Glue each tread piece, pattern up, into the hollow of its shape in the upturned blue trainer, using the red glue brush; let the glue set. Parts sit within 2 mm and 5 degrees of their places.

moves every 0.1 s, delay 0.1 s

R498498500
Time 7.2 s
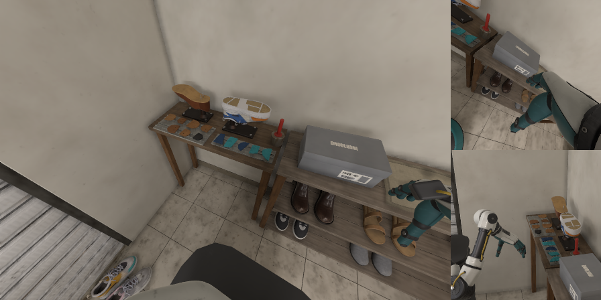C547 R593592285500600500549500587096t515488623i521606624m504606625r487607622l472604602e609598215 E529545

R498496500
R498489500e501490496
R498481500e499482495
R498473500e498475496
R498471500e499474498
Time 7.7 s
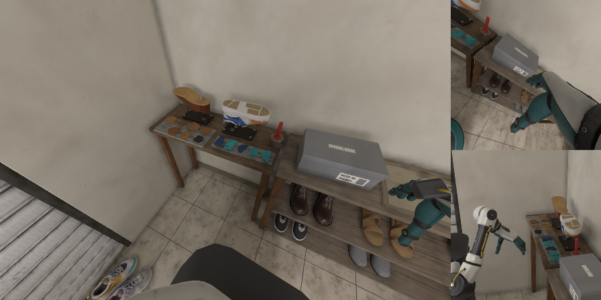C547 R593591286500600500549500587096t515488623i521606624m504606625r487607622l472604602e610599217 E529545

R499472500e499475498
R499476501e499477496
R498478501e499477495
R498476501e499476495
R498475500e499475495
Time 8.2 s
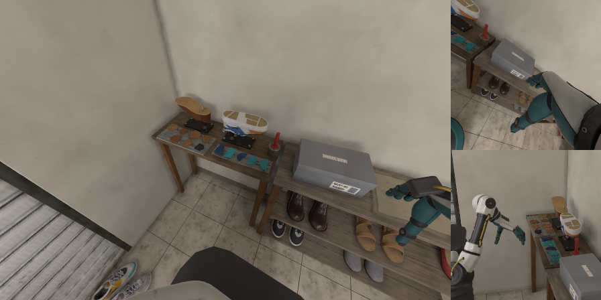C546 R595591288500600500549500587096t515488623i521606624m504606625r487607622l472604602e610600220 E529545

R499477500e500476494
R499482501e499479492
R499489501e499485490
hold
hold
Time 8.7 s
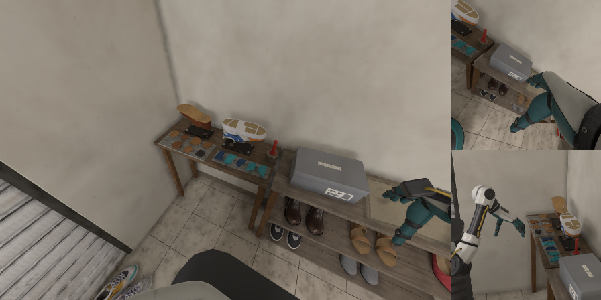C545 R596593290500600500549500587096t515488623i521606624m504606625r487607622l472604602e609601220 E529545

hold
hold
hold
B500501501
B503506506
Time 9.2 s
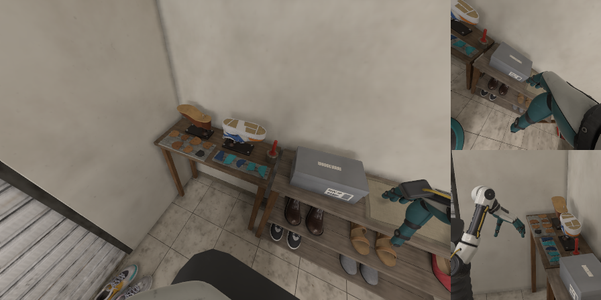C545 R596593290500600500549500587096t515488623i521606624m504606625r487607622l472604602e609601219 E529545

B509514516
B515524527
B520534537
B524542545
B527549553
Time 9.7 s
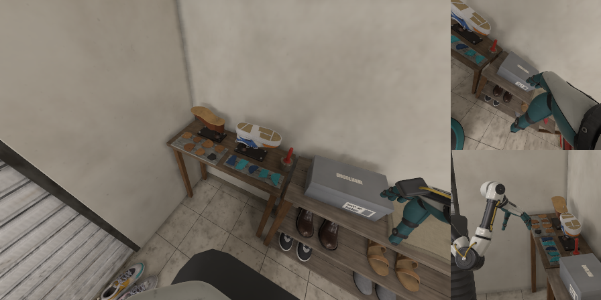C545 R595593291499600500549500587096t515488623i521606624m504606625r487607622l472604602e608602219 E529545

B529554559
B531558563
B532559564
B532559563
B531556561
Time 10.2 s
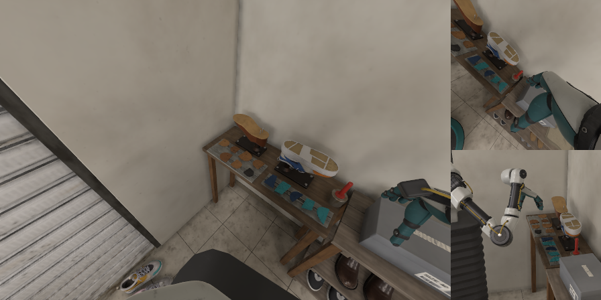C545 R595593290500600500549500587096t515488623i521606624m504606625r487607622l472604602e610601214 E529545

R498498499 B528551556
B526547551
B522539543
B517530534
B512521523
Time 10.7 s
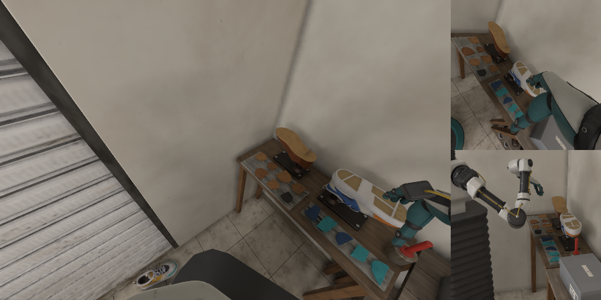C545 R596593289500600500549500587096t515488623i521606624m504606625r487607622l472604602e611600214 E529545

B507511512
hold
hold
hold
hold
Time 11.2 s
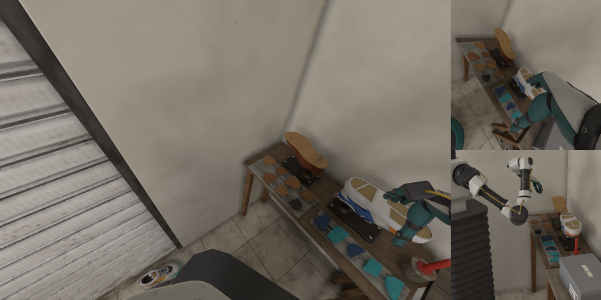C545 R596593289500600500549500587096t515488623i521606624m504606625r487607622l472604602e609600218 E529545

hold
R497498503 E498500
E484502
E456505
E422509
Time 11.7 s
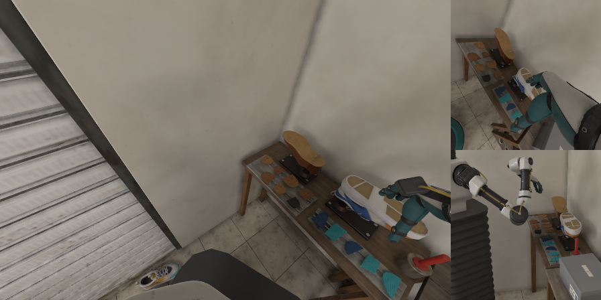C545 R594593293500600500546500589096t515488623i521606624m504606625r487607622l472604602e610600223 E528545

E391512
R498499500 E369515
E359516
E363516
E383513
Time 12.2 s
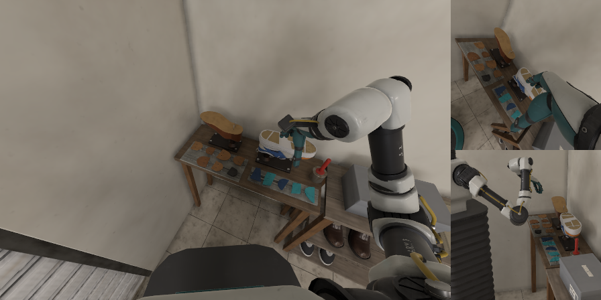C549 R540592336500600500486500599096t515488623i521606624m504606625r487607622l472604602e594599288 E492549

E412510
E448506
hold
hold
hold
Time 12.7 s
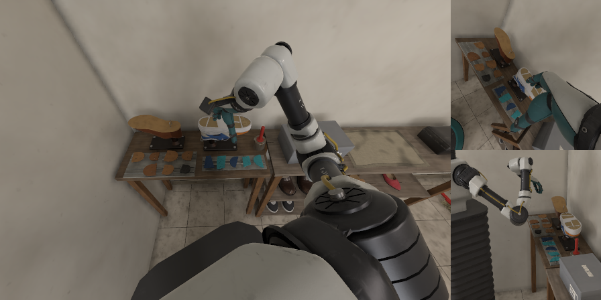C552 R499591345500600500451500587096t515488623i521606624m504606625r487607622l472604602e566598320 E471552

hold
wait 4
R497499499500501501500
R496500500499501502500
R494501500499501504500
R493502500499502505500
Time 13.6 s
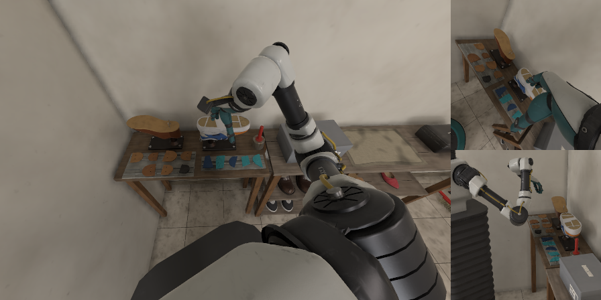C552 R498592345498600499451500587096t515488623i521606624m504606625r487607622l472604602e566598320 E470552

R492502501498503506500
R490502502498503507500
R489503502497503509500
R488505501497504510500
R487505502496505511500
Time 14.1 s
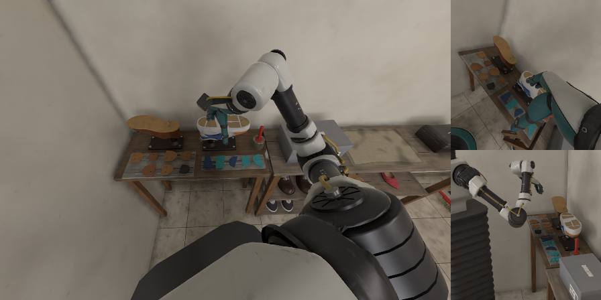C552 R493594346485599495456498590096t515488623i521606624m504606625r487607622l472604602e568600318 E470552

R486505502495506512500
R485505503494506514500
R485505503494507515500
R485505503493508516500
R485505503492508517500
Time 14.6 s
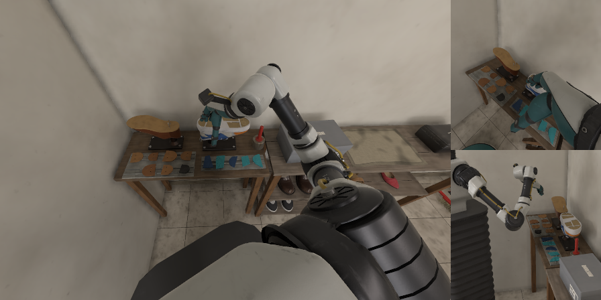C552 R485597347462592489466497594096t515488623i521606624m504606625r487607622l472604602e571602313 E470552

R485505504491509518500
R486505505490510519500
R487504505489510520500
R489504505488511521500
R491504506487512521500
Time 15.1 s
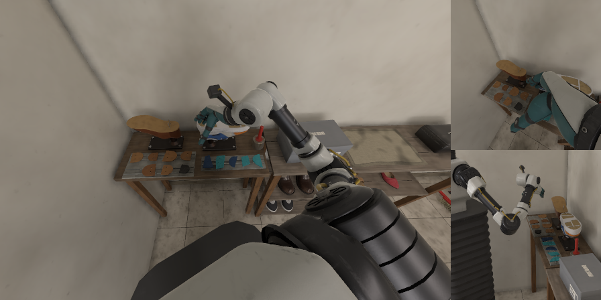C552 R477599350432572483482506598096t515488623i521606624m504606625r487607622l472604602e576605307 E470552

R493504507487512522500
R495503509486512523500
R498503510485513524500
R502503510484514525500
R506504511484514526500
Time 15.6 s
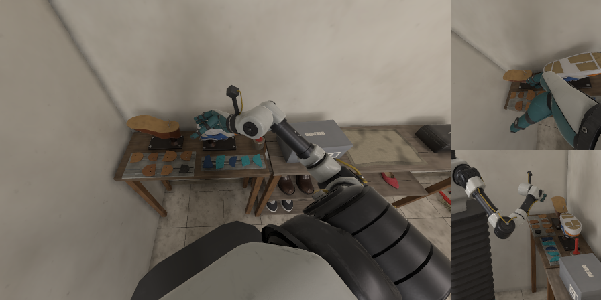C552 R474600355407535487497527596096t515488623i521606624m504606625r487607622l472604602e582607300 E470552

R510503512484514526500
R513502512483515527500
R516498512481515530500
R519489514478514536500
R522474516473513543500
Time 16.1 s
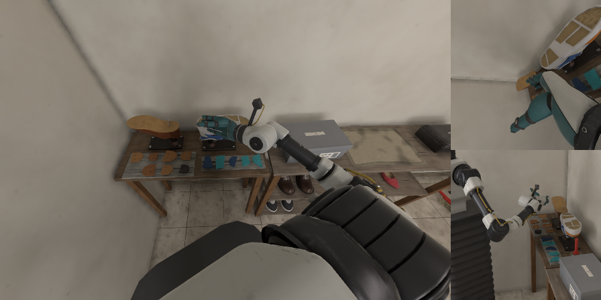C552 R481599362401486509499555583096t515488623i521606624m504606625r487607622l472604602e589606291 E470552

R522460519471511547500
R520453519471507546500
R519454519472504544500
R519457520472502543500
R521461521472502543500
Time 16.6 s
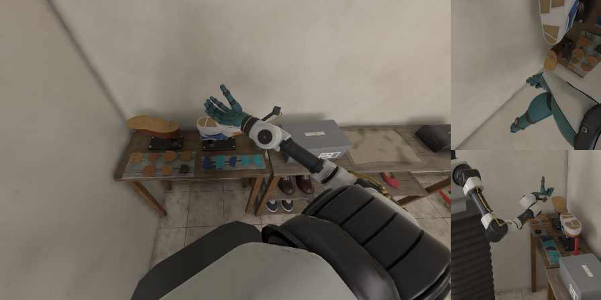C552 R494578374439434543456574551096t515488623i521606624m504606625r487607622l472604602e591605289 E470552

R523467522473501542500
R524473522473501541500
R523479523473500541500
R523485523472500541500
R521492523472499540500
